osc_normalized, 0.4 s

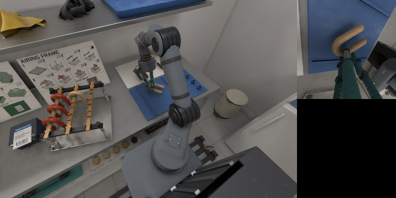R 460 -151 58, -35 2 -94, -50 -85 17, 27. Base. Camera 4 132 669, 51 -30 -81, -50 -87 0

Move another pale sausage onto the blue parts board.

[-0.010, -0.012, -0.002, -0.005, -0.006, -0.224, 0.68, 0.000, 0.000, 0.000]
